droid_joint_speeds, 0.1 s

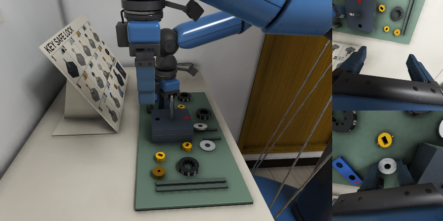R joints -14 21 56 0 -77 -9, 531 -105 23, 0 0 -100, -39 92 0, 40. L joints -12 28 82 0 -110 12, 584 111 229, 0 0 -100, 0 100 0, 94. Torso joints 815. Base. Camera 576 501 426, -7 -83 -55, -100 7 1

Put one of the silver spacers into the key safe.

[-0.01, -0.05, 0.12, 0.00, -0.08, 0.01, 0.70, 0.00, 0.00, -0.05, 0.00, 0.04, 0.00, 0.43, 0.000, 0.000, 0.000, 0.00]
